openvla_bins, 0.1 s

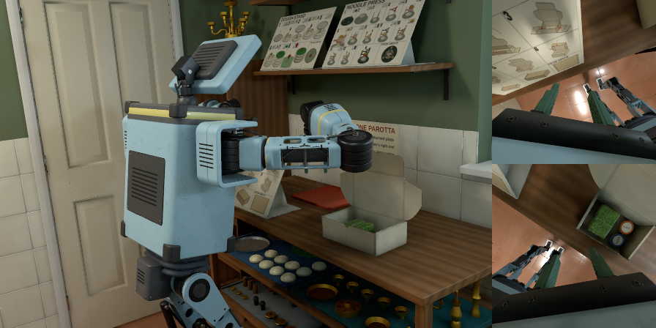R 244 18 1614, 10 91 40, 98 -2 -20, 55. L -10 -34 1940, 27 94 20, -2 22 -98, 55. Base. Camera 650, -7 -97 -21

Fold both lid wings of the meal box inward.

128 128 128 128 128 128 127 128 128 128 128 128 128 128 127 114 128
